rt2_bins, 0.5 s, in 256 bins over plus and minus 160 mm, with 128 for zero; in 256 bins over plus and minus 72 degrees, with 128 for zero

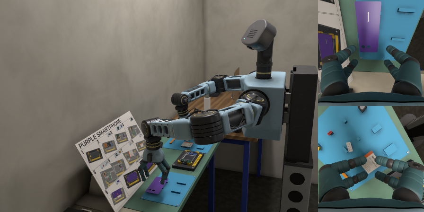R 430 -146 869, -17 -22 -96, -80 60 0, 14, tips 19 -15 109, 19 15 109, -19 15 109, -19 -15 109. L 427 342 874, 0 0 -100, -100 -4 0, 63, tips 19 40 131, 19 -40 131, -19 -40 131, -19 40 131. Base. Camera -43 1345 1512, 38 -88 -29, -92 -39 -4

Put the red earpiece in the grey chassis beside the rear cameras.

0 158 39 118 128 128 176 226 128 129 128 128 128 128 128 128 128 128 128 128 128 128 128 128 128 128 109 128 128 128 128 128 128 128 128 128 128 128 128 128 128 128
